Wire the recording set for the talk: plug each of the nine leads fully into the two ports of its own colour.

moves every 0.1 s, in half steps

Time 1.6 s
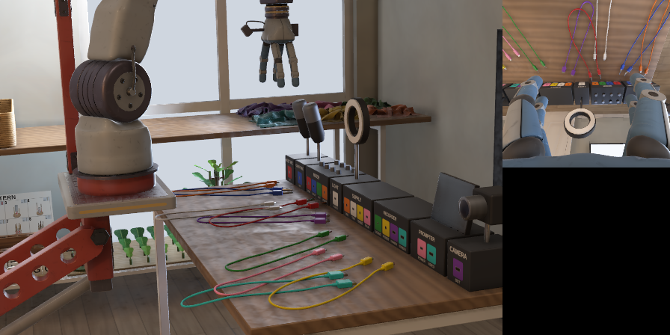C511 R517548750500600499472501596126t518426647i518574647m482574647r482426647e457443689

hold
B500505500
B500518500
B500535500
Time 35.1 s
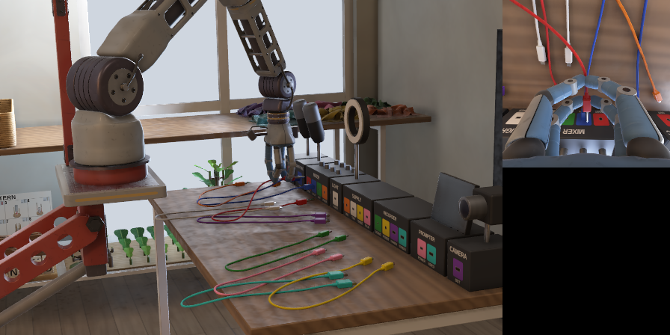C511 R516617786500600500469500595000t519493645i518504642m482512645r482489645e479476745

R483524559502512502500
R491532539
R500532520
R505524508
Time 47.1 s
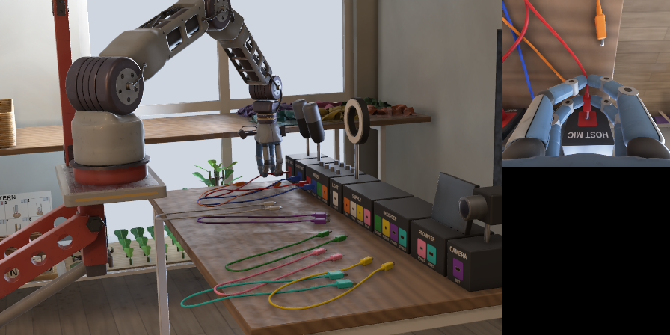C511 R512624834502600501471500596000t518494645i518509645m482512646r482490646e471503769

R512502503
R512500503
R514500505
R518498505
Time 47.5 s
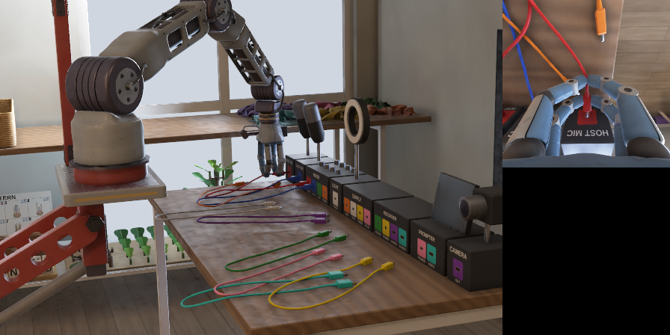C511 R513624834502600500471500596000t518494645i518509645m482512646r482490646e472504769

R516500505
R516500505
R518500505
R522500506
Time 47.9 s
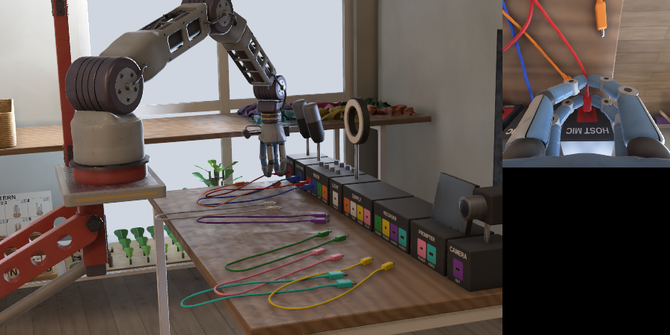C511 R514624835502600500471501596000t518494645i518509645m482512646r482490646e473506769

R523500508
R527500508
R529500508
R526502506
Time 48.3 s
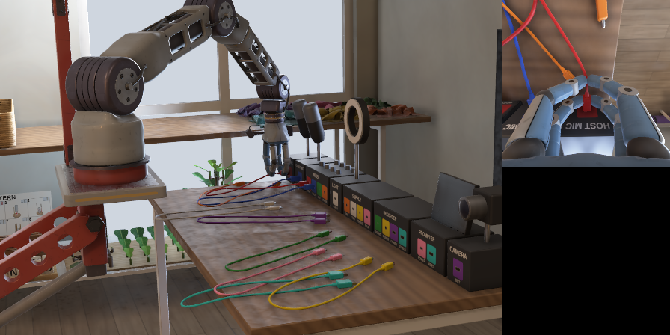C511 R517624835502600500471500596000t518494645i518509645m482512646r482489646e474507769

R524500506
R526500506
R529500508
R500502500500500500500
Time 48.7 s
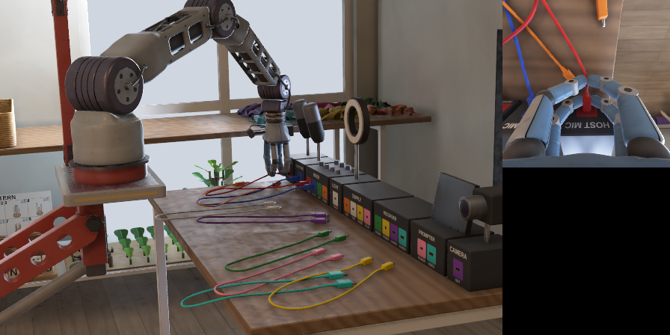C511 R517624836501600499471501596000t518494645i518509645m482512646r482489646e474508770

R500500500502500498500
hold
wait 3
R502502500t500532476i500455463m500452461r500547461
R500502500t500521487i500467479m500464477r500535477
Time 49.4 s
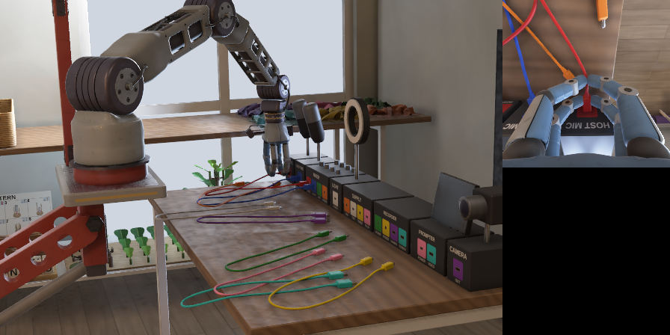C511 R517624835502600500471500596000t518494645i518509645m482512646r482489646e474507769

Rt500501498i500492496m500488495r500510495
R502500500t500489502i500508502m500504501r500494501
Rt500488502i500510502m500506501r500493501
Rt501488502i500512502m500506501r500493501
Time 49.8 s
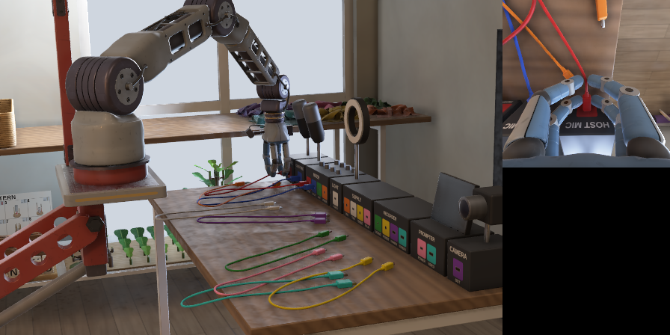C511 R517624836502600500471500596005t518489645i518510645m482514646r482486646e474507769

Rt500495501i500506501
Rt500499500i500502500m500501500r500499500
Rt500502500i500499500
R496492498
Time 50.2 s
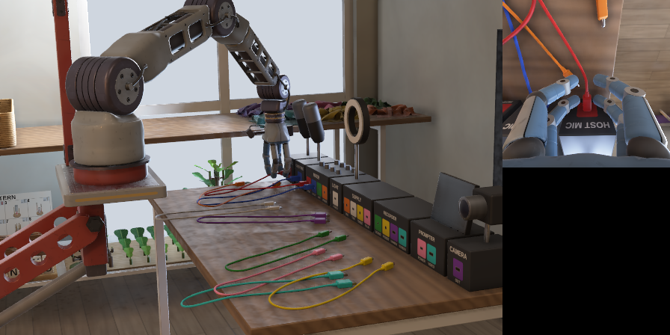C511 R517624835502600500471500596020t518482647i518518647m482518647r482482647e474507769

R487478493m500499500
R482466474t500496500i500504500m500503500r500497500
R484464447t500495500i500505500m500505500r500495500
R497472417500502500500
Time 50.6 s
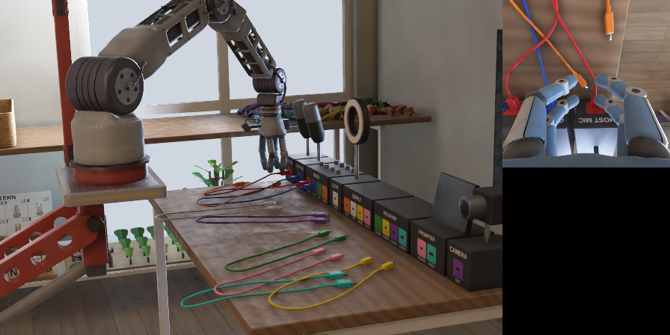C511 R514618828502600501471500596027t518478647i518521647m482521647r482479647e472498766

R508486400500506500500
R517496391500510500500
R521500389500512500500
R521500391500514500500
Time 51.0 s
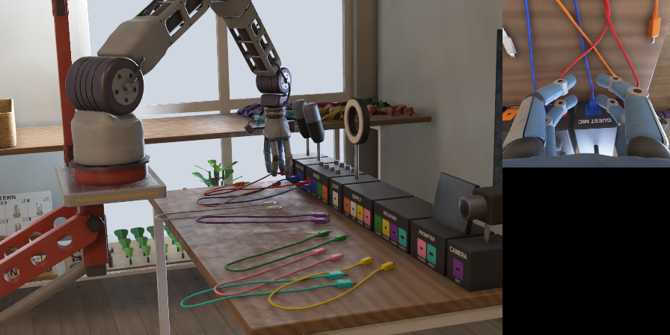C511 R517617809502600501477499597029t518477647i518523647m482523647r482477647e475485756

R521500391500516502500
R521500391498516502500
R521500389498516500500
R521500391498514500500
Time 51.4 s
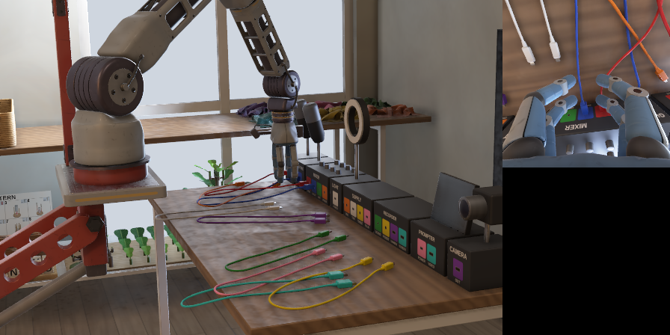C511 R521617788502600501487500599029t518477647i518523647m482523647r482477647e480478746

R521500391500514500500
R521502391500514502500
R521500389500516502500
R521500391498516502500
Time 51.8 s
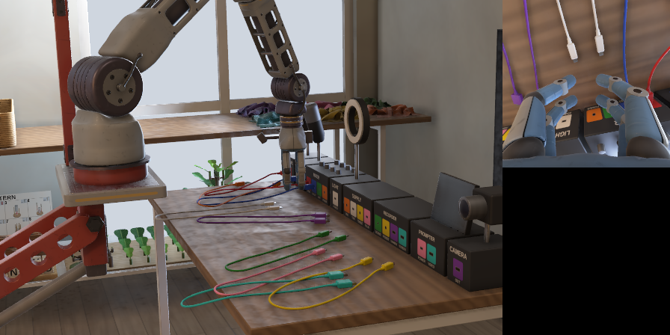C511 R525617763501600501499499600029t518477647i518523647m482523647r482477647e485473734

R521500391498516500500
R521500391500514500500
R521500389500514500500
R521502395498510500500
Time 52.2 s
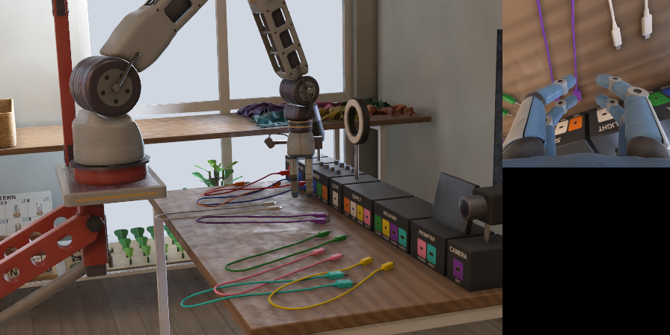C511 R530617741501600501509499600029t518477647i518523647m482523647r482477647e490469722

R518506403498506500500
R516514421
R511524441
R507532464
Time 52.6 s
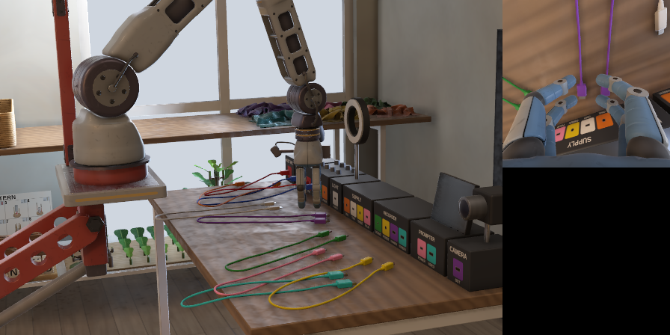C511 R532620726501600501511499599029t518477647i518523647m482523647r482477647e495470713

R503530482
R502520496
hold
R500502500
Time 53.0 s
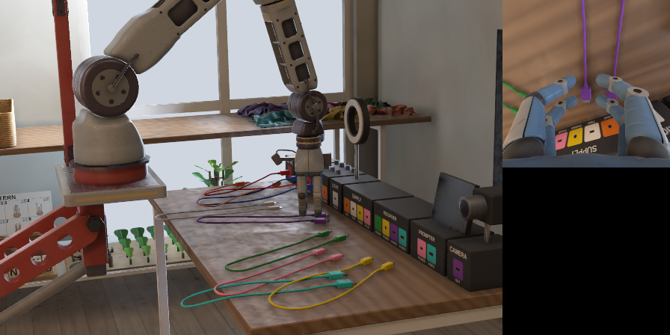C511 R533624725501600500510499599029t518477647i518523647m482523647r482477647e498473712

hold
hold
R498510500
R496522502t500502500i500498500m500497500r500502500
R496530502t500506500i500495500m500494500r500505500
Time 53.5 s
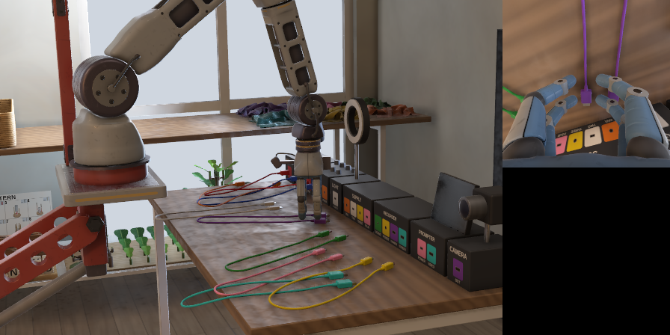C511 R532626725501600500510500599029t518478647i518522647m482523647r482477647e499474713

R498528502
R500520500t500506500i500495500m500494500r500505500
R500512500t500506500i500495500m500494500r500506500
Rt500505500i500495500m500494500
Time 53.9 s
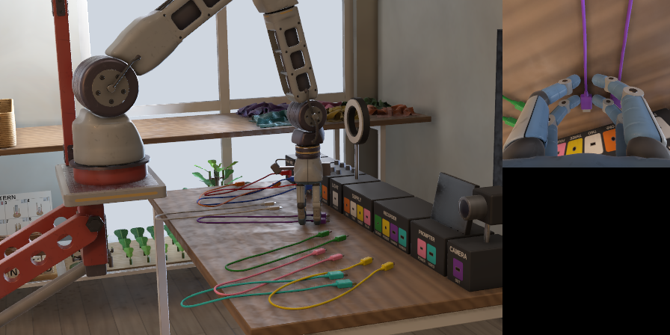C511 R532629725501600500510500599015t518485647i518516647m482516647r482483647e501477714

R500506500500502500500t500506500i500495500m500499500r500501500
Rt500506500i500495500m500499499
Rt500505500i500495500
Rt500505500i500495500
